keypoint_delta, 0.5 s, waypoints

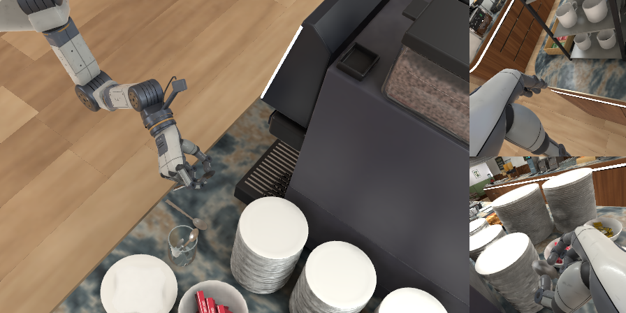R 52 1100 672, 81 53 -25, -23 -11 -97, 9, tips 18 30 107, 18 62 108, 7 46 63, -10 43 56, -22 42 51. L 107 933 1204, 0 100 0, -99 0 -15, 96, tips 15 12 123, 21 -106 124, 4 -106 125, -13 -107 122, -28 -104 102. Camera 1322, 8 83 55, 100 -10 0

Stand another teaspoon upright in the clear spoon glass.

R473534459530372465529370485t500511494i502488494m500500500r500500500l500500500
